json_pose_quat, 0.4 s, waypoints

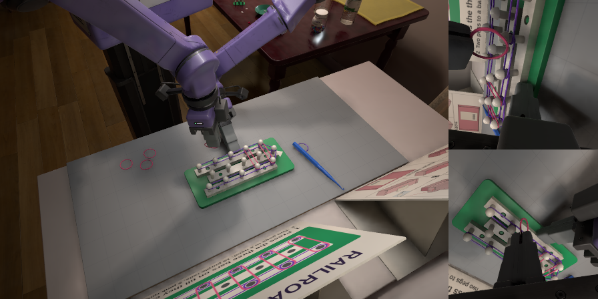R 416 -71 103, 10 9 -99, -65 76 0, 2. L 423 -13 32, 81 -20 -55, -54 14 -83, 0. Base. Camera 760 -313 612, -48 38 -79, 64 77 -1
{"right": {"position": [0.416, -0.071, 0.103], "rotation": [0.064, -0.347, 0.935, 0.025], "gripper": 0.002}, "left": {"position": [0.423, -0.013, 0.032], "rotation": [0.292, -0.542, 0.695, -0.372], "gripper": 0.000}, "base": [0.000, 0.000, 0.000]}

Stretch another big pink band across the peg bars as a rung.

{"right": {"position": [0.434, -0.073, 0.083], "rotation": [0.063, -0.347, 0.935, 0.026], "gripper": 0.003}, "left": {"position": [0.424, -0.013, 0.024], "rotation": [0.280, -0.550, 0.698, -0.362]}, "base": [0.000, 0.000, -0.001]}
